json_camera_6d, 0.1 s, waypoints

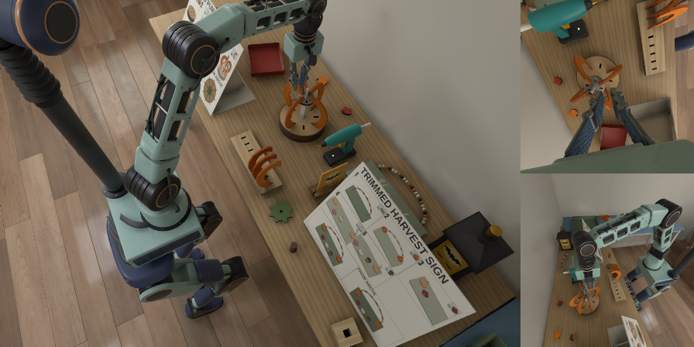R 122 -292 1119, 0 48 88, -90 39 -22, 18. Base. Camera 1061, 0 -49 -87
{"arm": {"position": [0.122, -0.292, 1.119], "rotation": [0.445, 0.784, -0.432, -0.895, 0.389, -0.216], "gripper": 0.018}, "base": [0.000, 0.000, 0.000]}

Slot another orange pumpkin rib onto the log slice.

{"arm": {"position": [0.110, -0.273, 1.109], "rotation": [0.580, 0.714, -0.392, -0.815, 0.507, -0.282], "gripper": 0.018}, "base": [0.000, 0.000, 0.000]}
